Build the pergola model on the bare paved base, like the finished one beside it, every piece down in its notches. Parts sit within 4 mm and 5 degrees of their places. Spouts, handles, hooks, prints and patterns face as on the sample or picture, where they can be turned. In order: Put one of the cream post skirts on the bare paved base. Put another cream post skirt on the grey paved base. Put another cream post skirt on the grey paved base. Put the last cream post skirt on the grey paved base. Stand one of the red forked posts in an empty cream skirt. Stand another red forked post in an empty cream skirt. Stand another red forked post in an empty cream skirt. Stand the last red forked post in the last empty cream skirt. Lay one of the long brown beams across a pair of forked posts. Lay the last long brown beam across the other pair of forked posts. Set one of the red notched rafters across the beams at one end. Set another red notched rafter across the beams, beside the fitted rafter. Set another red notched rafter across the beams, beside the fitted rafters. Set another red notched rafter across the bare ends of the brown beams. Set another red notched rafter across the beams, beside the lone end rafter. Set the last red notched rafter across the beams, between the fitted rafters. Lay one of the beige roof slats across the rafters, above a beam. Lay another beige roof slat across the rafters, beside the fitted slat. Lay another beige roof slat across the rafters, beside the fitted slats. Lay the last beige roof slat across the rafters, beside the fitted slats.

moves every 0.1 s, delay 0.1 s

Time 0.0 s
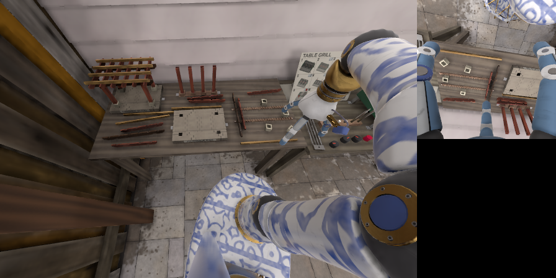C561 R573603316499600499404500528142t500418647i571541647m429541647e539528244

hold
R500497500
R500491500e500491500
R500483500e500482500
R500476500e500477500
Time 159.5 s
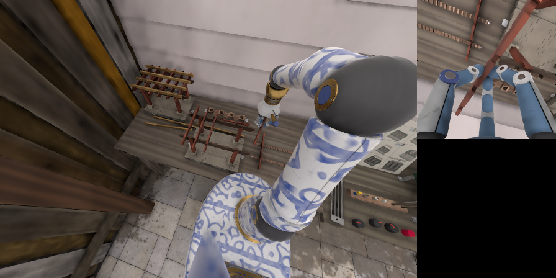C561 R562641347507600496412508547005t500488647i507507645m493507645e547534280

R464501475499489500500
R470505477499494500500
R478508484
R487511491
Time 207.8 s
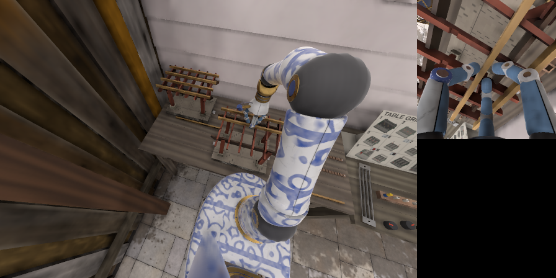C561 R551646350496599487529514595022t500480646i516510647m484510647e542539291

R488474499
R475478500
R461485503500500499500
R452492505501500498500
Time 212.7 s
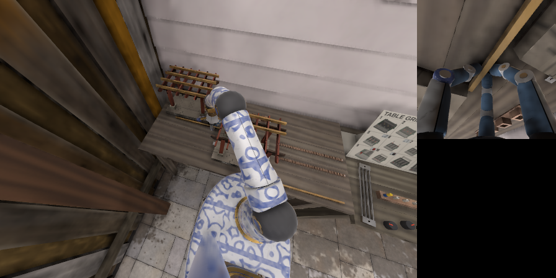C561 R508703386512599506528491596011t500482647i512507646m492505648e515586324

Rt500512495i487492493m512492491
Rt500512494i488493493m512491491
R501500500500499500500i490493494
R501501500500497500500t500511495
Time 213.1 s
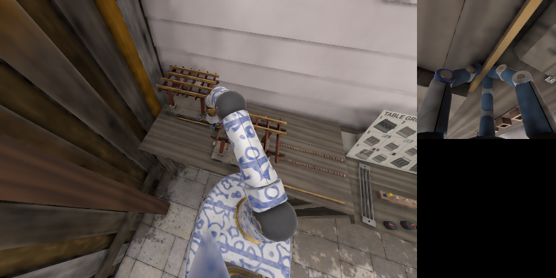C561 R508703386512599506528491596005t500484646i507505645m495505646e515586324

R501500501500495500500
R501500501500493500500
R500500500500492500500
R500500500500492500500
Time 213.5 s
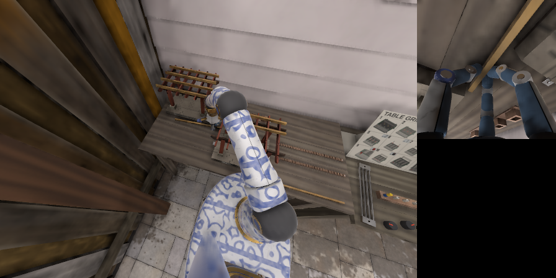C561 R508703386511599507520491598005t500484646i507505644m495505646e516586324

R498500499500492500500
R497500499500492500500
R495500497500492500500
R494500496500493500500
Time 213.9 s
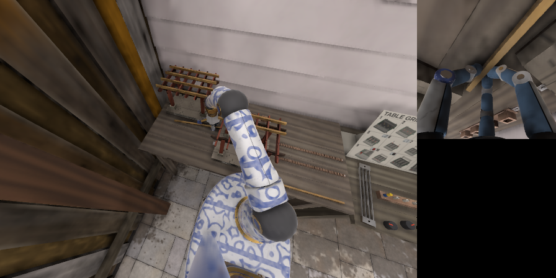C561 R507703386511599508509491599005t500484646i507505644m495504646e516585324

R492500496500495500500
R490500496500496500500
R489500495500497500500
R490499495500498501500
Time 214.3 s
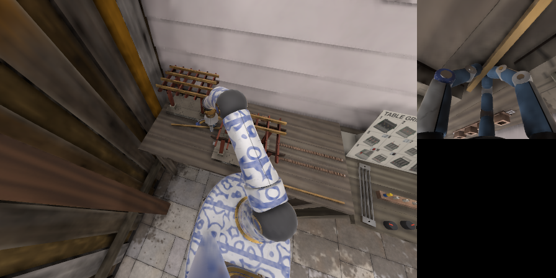C561 R504703384510599509501491600005t500484646i507505644m495504646e515584323

R491499496
R492500497500499500500
R494500497
R496500498
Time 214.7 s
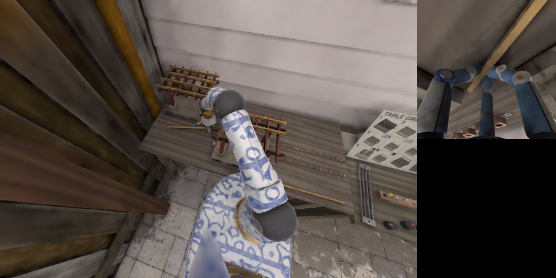C561 R500703383509599509500491600005t500484646i507505644m495504646e513583322

hold
Rm512493492
hold
hold
Rt500506497i496496497m506496496
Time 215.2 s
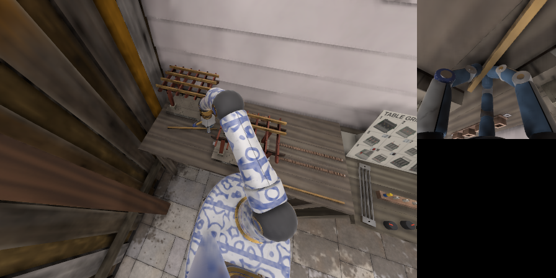C561 R499703382509599509499491600005t500484646i507505645m495505646e512583322

Rt500499500i499500500m500499500
Ri501500500m499500500
Rt500499500i501501500m499501500
Rt500498500i502501500m498501500
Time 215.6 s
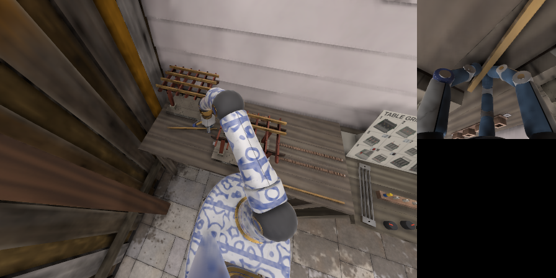C561 R499703382509599509499491600008t500482647i508506645m494506646e513583322

Rt500497500i503501500m497501500
Rt500492500i509504501m488506500
Rt500494500i509504501m488505500
Rt500498500i508504502
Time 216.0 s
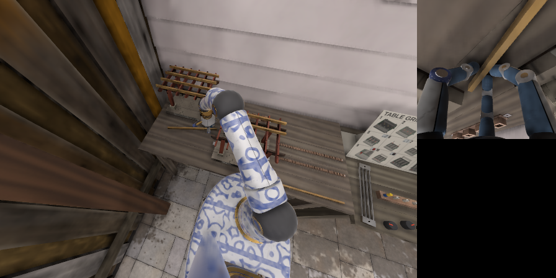C561 R499703382509599509499491600015t500479647i511508645m490507646e513583322

Ri505502501m495502501
R499495499
R498488499
R492483492
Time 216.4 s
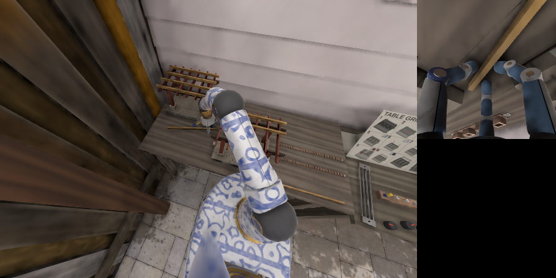C561 R499702382509599509499491600030t500477647i519511647m481512647e512583322

R484483481
R475485475499500501500
R469487475498500502500
R464489487496501503500
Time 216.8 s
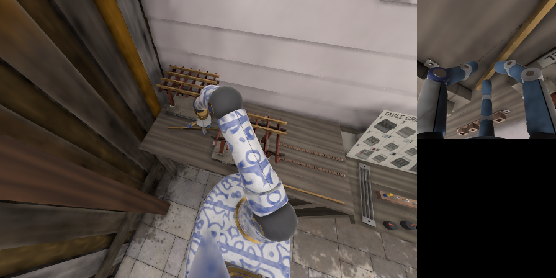C561 R491695374508599509499491600030t500477647i520511647m480512647e510576317

R459490505495502504500
R459494519494502504500
R465498525495502504500
R477504524497501504500
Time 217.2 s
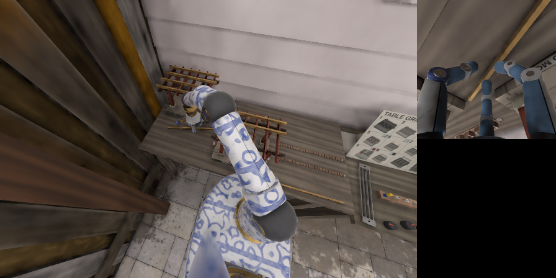C561 R476692375504600502502498600030t500477647i520511647m480512647e505580317

R489510518499501503500
R497510511
hold
hold
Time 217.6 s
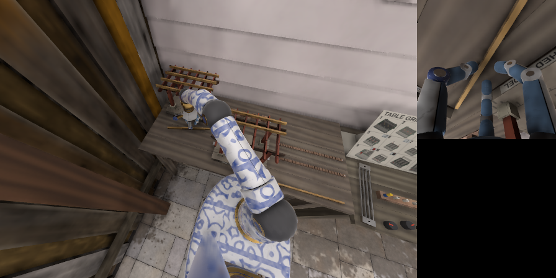C561 R470695383501600499503501600030t500477647i520511647m480512647e504593321

R501500500
hold
hold
R499508500500499500500
R499516500499498500500
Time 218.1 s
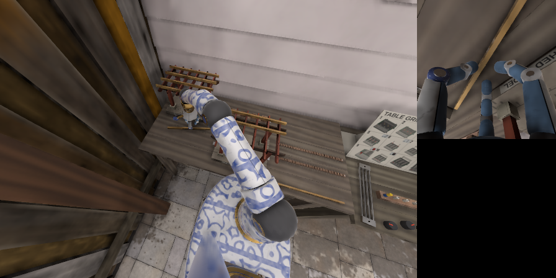C561 R470695383501600499503501600030t500477647i520511647m480512647e505593321

R499520500
R500516500
R500510499
hold
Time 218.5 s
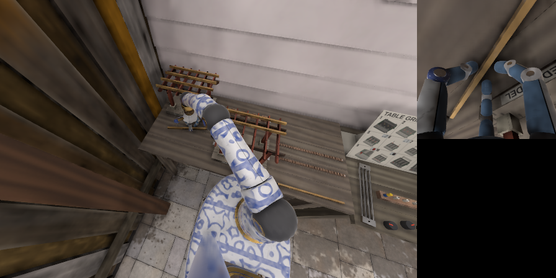C561 R470701383501600498502502600030t500477647i520511647m480512647e504599322

hold
hold
Rt500505500i496498500m505497500
hold
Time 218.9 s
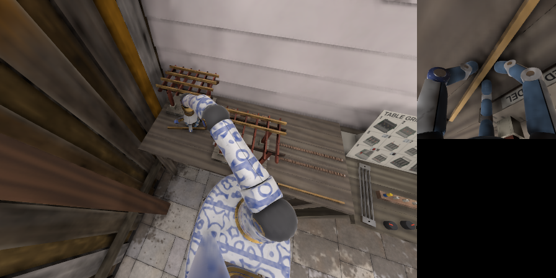C561 R470703383501600499502501600030t500477647i520511647m481512647e504600322

Rt500505500i496498500m505497500
Rt500505500i496497500m505497500
Rt500505500i496497500m505497500
Rt500505500i495497500m505497500
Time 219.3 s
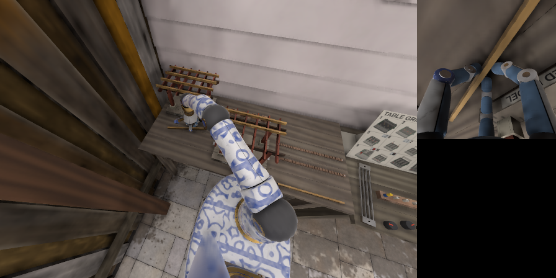C561 R470703383501600499502501600019t500483647i515509647m486509647e504600322

Rt500501500i495497500m505497500
Rt500500499i495497499m500499499
Ri494496499
Ri494496499
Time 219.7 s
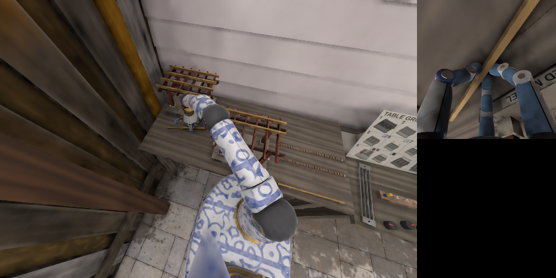C561 R470703383501600499502501600012t500484648i511507647m490507648e504600322

Rt500504498i498498498m504497498
Rt500508497i495496496m509495496
Rt500509496i494495495m510494495
Rm506495497
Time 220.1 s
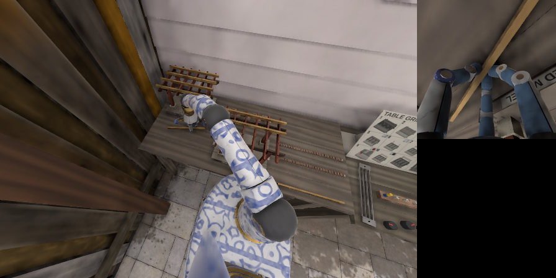C561 R470703383501600499502501600007t500484647i508506646m492506645e504600322

R500495500t500508497
R499487499i495494496m503495498
R496476495m503494498
R491466488500501500500
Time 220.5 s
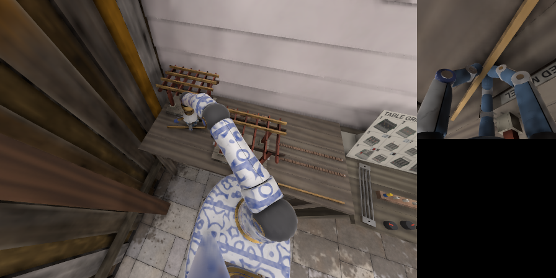C561 R469700383501600499502501600007t500484647i507505646m493506646e504598322

R488458483500502500500
R486452480499502500500i494495496m506495496
R486450479499503500500
R485449478498504500500
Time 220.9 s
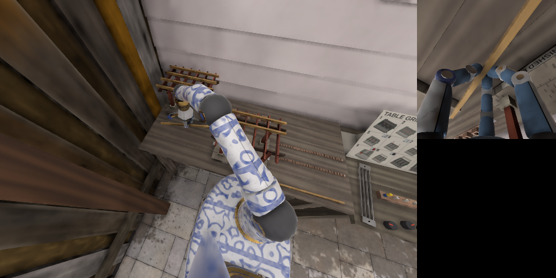C561 R464682376500600499504501600006t500484647i507505645m493505646e503583317

R488448478498504500500
R492447478498503500500
R500447480498504500500
R507447482498504500500
